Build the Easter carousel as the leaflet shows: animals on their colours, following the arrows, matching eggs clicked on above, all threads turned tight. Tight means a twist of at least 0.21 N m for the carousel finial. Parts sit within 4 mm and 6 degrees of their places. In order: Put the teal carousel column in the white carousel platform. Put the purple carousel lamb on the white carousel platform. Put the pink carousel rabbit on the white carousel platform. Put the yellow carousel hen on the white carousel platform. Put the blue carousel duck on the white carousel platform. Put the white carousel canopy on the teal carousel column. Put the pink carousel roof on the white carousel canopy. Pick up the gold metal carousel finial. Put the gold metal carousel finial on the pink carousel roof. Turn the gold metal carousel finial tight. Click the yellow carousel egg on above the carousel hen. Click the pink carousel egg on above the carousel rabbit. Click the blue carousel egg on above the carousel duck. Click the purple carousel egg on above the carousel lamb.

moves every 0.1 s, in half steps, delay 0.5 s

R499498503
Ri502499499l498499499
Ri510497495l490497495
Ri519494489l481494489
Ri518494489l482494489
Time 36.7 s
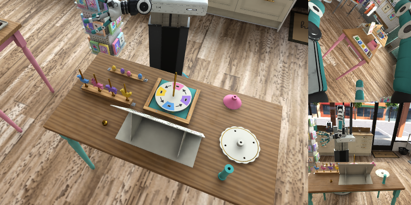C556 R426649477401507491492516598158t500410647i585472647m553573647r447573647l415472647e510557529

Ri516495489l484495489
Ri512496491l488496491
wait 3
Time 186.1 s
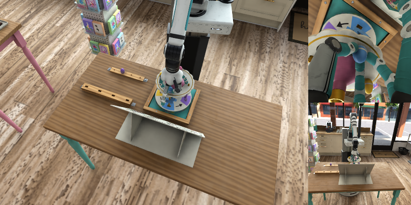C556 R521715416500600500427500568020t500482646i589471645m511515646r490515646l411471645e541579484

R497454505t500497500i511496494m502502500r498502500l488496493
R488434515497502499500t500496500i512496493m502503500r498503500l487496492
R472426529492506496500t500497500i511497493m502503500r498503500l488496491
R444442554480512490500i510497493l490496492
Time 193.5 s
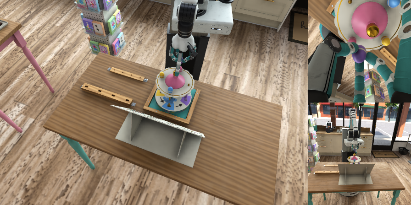C556 R535689439499600500414499550020t500483645i594470644m511514646r489515645l411471645e552566521

R498512501497498499500
hold
hold
hold
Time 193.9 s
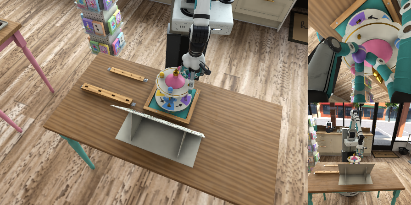C556 R545703426499600500408499539020t500483645i594470644m511514646r489515645l411471645e552570501

hold
R497500503
R495500504
hold
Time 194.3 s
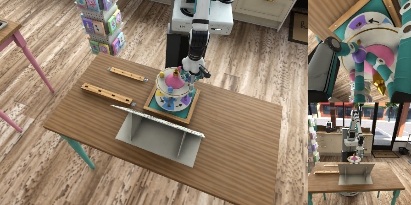C556 R545707426500600499408500538020t500483645i594470644m511514646r489515645l411471645e551571497

hold
hold
R499508504t500523485i501500499m487482487r513481486l499500500
R502518506t500525483m486481485r514480484
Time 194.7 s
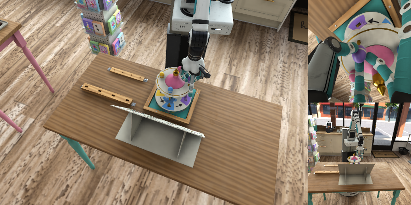C556 R545707426500600499408500538020t500483645i594470644m511514646r489515645l411471645e551571497

R502524506i500500499
R499526504i498501501
R499526503i496501502
R499524503
R499520503
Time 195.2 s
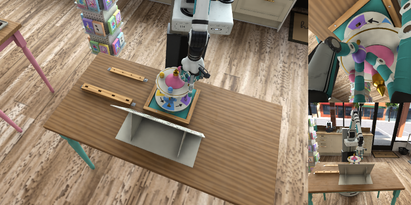C556 R544708426500600499408500538019t500483645i594470644m510514645r489515645l411471645e551572497

R497516503
R497516505
hold
hold
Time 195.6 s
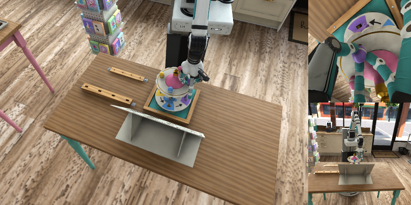C556 R545714426500600500408500538019t500483645i592470644m510514645r489515645l410471645e551573492

R499506503t500513492m492490493r508490494
R499500503t500499500m500499500r500499500
R499500503m500501500r499500500
Rr500501500
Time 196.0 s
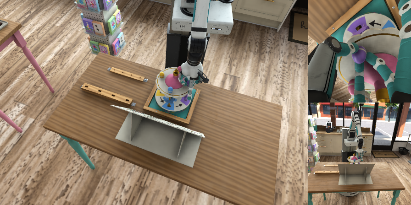C556 R545715426500600499408500538019t500483645i590471645m510514645r489514644l410471645e551574491

Rt500500499m500501500r500501500
R499496504m501501500
R499478504t500497500m502502500r498502500
R499456503t500499500m501501499r499501499
R494436500492500501500t500495501i505498497m503504500r497504500l495498497
